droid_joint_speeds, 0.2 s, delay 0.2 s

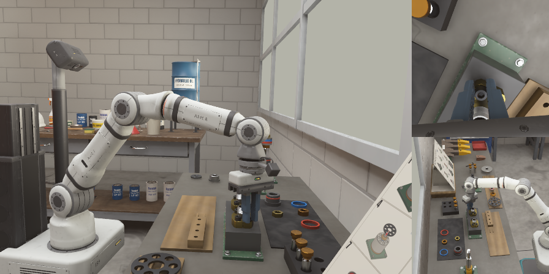R joints 15 34 68 0 77 36, 666 -163 91, 1 0 -100, -77 -64 -1, 15. Torso joints 277. Base. Camera 679 -957 397, -16 98 -13, 99 17 2

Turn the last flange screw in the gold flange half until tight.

[-0.02, 0.01, -0.02, 0.01, 0.01, -1.56, 0.81, 0.000, 0.000, 0.000, 0.00]
